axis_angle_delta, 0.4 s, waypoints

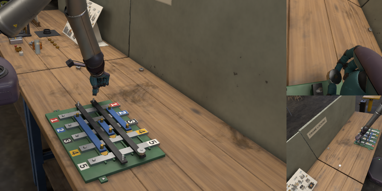R 488 70 64, 1 0 -100, 57 82 1, 14, tips 17 27 107, 17 65 108, 6 46 63, -10 43 56, -22 42 51. Base. Camera -12 -1109 702, 48 75 -45, 86 -51 5

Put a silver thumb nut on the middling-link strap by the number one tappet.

position: -1.7 -1.7 -1.1; rotation: -0.02 0.04 1.00 4.7; gripper: 0.0; thumb: 0.0 0.5 -0.2; index: 0.1 -0.7 -0.3; middle: 0.0 0.0 0.0; ring: 0.0 0.0 0.0; little: 0.1 0.0 0.0
base: 0.0 0.0 0.0
